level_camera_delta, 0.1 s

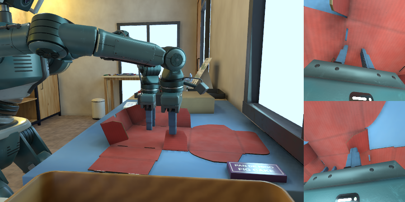R 59 202 662, 3 99 13, -21 14 -97, 0. L -6 235 833, 0 100 0, -22 0 -98, 39. Base. Camera 250, 0 17 99, 100 1 0

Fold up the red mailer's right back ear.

R504518511500500500500 L500515500501500501501 B500500500
